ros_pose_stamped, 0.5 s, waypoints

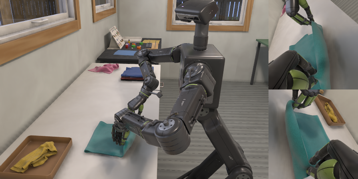R 327 -33 872, 4 -4 -100, 78 63 1, 0, tips 18 42 124, 22 55 127, 3 46 125, -13 47 122, -28 49 109. L 363 190 864, 11 2 -99, -18 98 0, 0, tips 13 -48 122, 22 -51 126, 3 -45 125, -13 -47 122, -28 -49 109. Base. Camera 188 1138 1534, 12 -92 -38, -99 -12 0
right_pose: {position: {x: 0.3267, y: -0.0328, z: 0.8719}, orientation: {x: 0.429, y: 0.903, z: -0.008, w: 0.025}}
right_gripper: {position: 0.0000}
right_thumb: {thumb_x: 0.0177, thumb_y: 0.0424, thumb_z: 0.1245}
right_index: {index_x: 0.0219, index_y: 0.0552, index_z: 0.1269}
right_middle: {middle_x: 0.0025, middle_y: 0.0461, middle_z: 0.1247}
right_ring: {ring_x: -0.0126, ring_y: 0.0473, ring_z: 0.1218}
right_little: {little_x: -0.0276, little_y: 0.0488, little_z: 0.1094}
left_pose: {position: {x: 0.3625, y: 0.1895, z: 0.8642}, orientation: {x: -0.091, y: 0.994, z: 0.003, w: 0.055}}
left_gripper: {position: 0.0000}
left_thumb: {thumb_x: 0.0134, thumb_y: -0.0480, thumb_z: 0.1224}
left_index: {index_x: 0.0219, index_y: -0.0513, index_z: 0.1259}
left_middle: {middle_x: 0.0027, middle_y: -0.0451, middle_z: 0.1250}
left_ring: {ring_x: -0.0129, ring_y: -0.0472, ring_z: 0.1220}
left_little: {little_x: -0.0278, little_y: -0.0493, little_z: 0.1087}
base: {forward: 0.0000, left: 0.0000, turn_left: 0.000}

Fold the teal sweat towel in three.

right_pose: {position: {x: 0.3607, y: -0.0428, z: 0.9079}, orientation: {x: 0.430, y: 0.902, z: -0.010, w: 0.025}}
right_thumb: {thumb_x: 0.0196, thumb_y: 0.0775, thumb_z: 0.1049}
right_index: {index_x: 0.0188, index_y: 0.0305, index_z: 0.1155}
right_middle: {middle_x: 0.0056, middle_y: 0.0368, middle_z: 0.1193}
right_ring: {ring_x: -0.0126, ring_y: 0.0479, ring_z: 0.1217}
right_little: {little_x: -0.0279, little_y: 0.0496, little_z: 0.1094}
left_pose: {position: {x: 0.3945, y: 0.1803, z: 0.8976}, orientation: {x: -0.094, y: 0.994, z: 0.003, w: 0.061}}
left_gripper: {position: 0.0005}
left_thumb: {thumb_x: 0.0195, thumb_y: -0.0781, thumb_z: 0.1043}
left_index: {index_x: 0.0186, index_y: -0.0293, index_z: 0.1153}
left_middle: {middle_x: 0.0055, middle_y: -0.0370, middle_z: 0.1196}
left_ring: {ring_x: -0.0129, ring_y: -0.0481, ring_z: 0.1220}
left_little: {little_x: -0.0277, little_y: -0.0498, little_z: 0.1092}
base: {forward: -0.0001, left: 0.0004, turn_left: 0.000}
